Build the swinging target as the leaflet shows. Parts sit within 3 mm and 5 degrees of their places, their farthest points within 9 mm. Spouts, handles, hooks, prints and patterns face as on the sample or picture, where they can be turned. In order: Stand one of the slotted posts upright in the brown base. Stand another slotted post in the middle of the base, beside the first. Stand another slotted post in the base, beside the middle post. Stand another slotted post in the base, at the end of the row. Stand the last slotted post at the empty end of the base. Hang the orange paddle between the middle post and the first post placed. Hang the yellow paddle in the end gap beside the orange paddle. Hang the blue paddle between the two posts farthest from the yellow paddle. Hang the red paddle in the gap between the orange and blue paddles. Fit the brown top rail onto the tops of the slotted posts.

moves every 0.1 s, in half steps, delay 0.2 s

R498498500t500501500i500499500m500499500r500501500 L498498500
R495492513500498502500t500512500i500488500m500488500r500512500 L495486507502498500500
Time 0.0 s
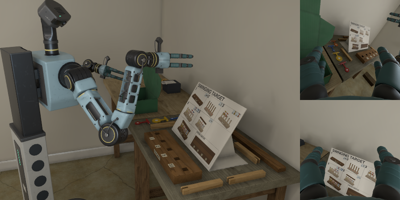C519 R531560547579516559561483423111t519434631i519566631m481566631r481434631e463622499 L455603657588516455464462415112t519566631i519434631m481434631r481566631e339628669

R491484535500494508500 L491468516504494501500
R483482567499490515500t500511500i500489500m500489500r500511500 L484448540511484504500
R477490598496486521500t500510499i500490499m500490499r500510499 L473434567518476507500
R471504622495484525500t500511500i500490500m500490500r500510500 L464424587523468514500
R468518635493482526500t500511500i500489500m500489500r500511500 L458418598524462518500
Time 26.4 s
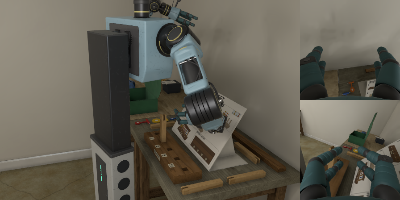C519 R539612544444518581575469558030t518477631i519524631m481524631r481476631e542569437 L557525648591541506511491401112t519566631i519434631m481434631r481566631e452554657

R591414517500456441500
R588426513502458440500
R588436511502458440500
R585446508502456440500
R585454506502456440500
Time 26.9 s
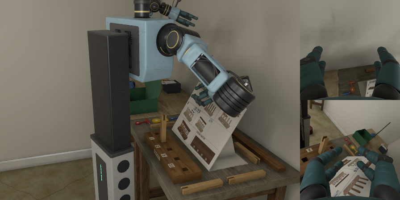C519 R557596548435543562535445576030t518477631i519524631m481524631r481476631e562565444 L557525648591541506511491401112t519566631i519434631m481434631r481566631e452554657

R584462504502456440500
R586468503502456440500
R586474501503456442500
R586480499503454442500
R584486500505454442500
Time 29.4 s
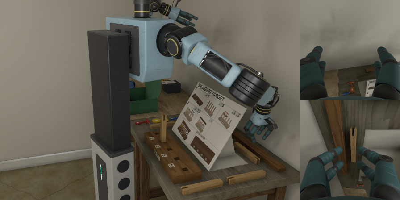C519 R615641521503597525405510472030t518477631i519524631m481524631r481476631e571561448 L557525648591541506511491401112t519566631i519434631m481434631r481566631e452554657

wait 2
R498500498
hold
R498502500
R498518502
R499538506
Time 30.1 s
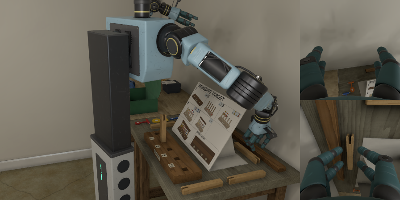C519 R614646519503597525405511470030t518477631i519524631m481524631r481476631e571562449 L557525648591541506511491401112t519566631i519434631m481434631r481566631e452554657

R500554508
R502558510
R500554508
R499548506
R499542504
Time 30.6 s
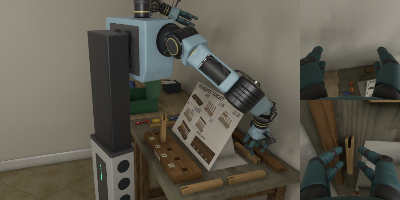C519 R615654521503597525405510470030t518477631i519524631m481524631r481476631e570569453 L557525648591541506511491401112t519566631i519434631m481434631r481566631e452554657

R499536504
R498526502
hold
hold
Rt500505500i500496501m500495500r500506500
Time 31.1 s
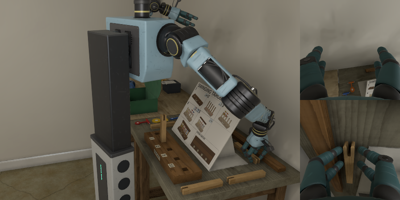C519 R615662522503597525405510470030t518477631i519524631m481524631r481476631e570573457 L557525648591541506511491401112t519566631i519434631m481434631r481566631e452554657

Ri500496501
Rt500505500m500495500r500506500
Rt500505500i500495500m500495500r500506500
Rt500505500i500495500m500495500r500506500
Rt500505500i500495500m500499500r500501500
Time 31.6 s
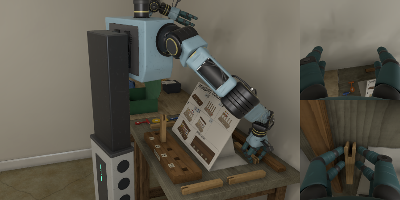C519 R614662522503597524405510470024t518482631i519522631m481519631r481482631e570573457 L557525648591541506511491401112t519566631i519434631m481434631r481566631e452554657

Rt500501500i500499500m500499500r500503499
Rt500510496i500483494m500482493r500519492
Rt500520490i500468484m500467482r500534481
Rt500527484i500458474m500458472r500542471
hold
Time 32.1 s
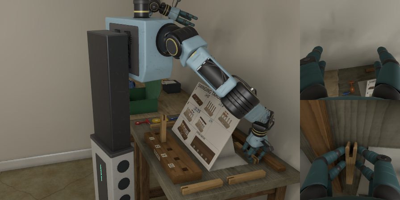C519 R614662522503597524405510470017t518486631i519520631m481517631r481484631e570573457 L557525648591541506511491401112t519566631i519434631m481434631r481566631e452554657

Rt500525485i500460475r500540472
Rt500524486m500459472
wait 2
R500480500
R500458498500502500500
R503432495500504502500t500522488i500463478m500461475r500537476
